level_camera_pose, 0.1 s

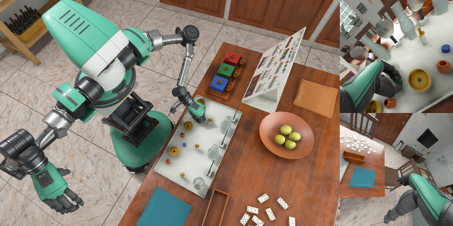R -378 657 97, 0 100 0, 53 0 -85, 96, tips 15 -12 123, 21 106 124, 4 106 125, -13 107 122, -28 104 102. L 50 1071 519, 6 100 -3, -85 6 53, 10, tips 15 -34 124, 24 -59 125, 6 -58 126, -10 -40 63, -21 -39 57. Base. Camera 1092, -9 88 47, 99 10 0
R405664274500600500553500415096t500500500i500500500m500500500r500500500l500500500 L512768380506600497415506553010t500500500i500500500m500500500r500500500l500500500 B500500500

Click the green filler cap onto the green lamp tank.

L513766380506600497415506553000t501484495i499506498m500508496r500500497l500499498
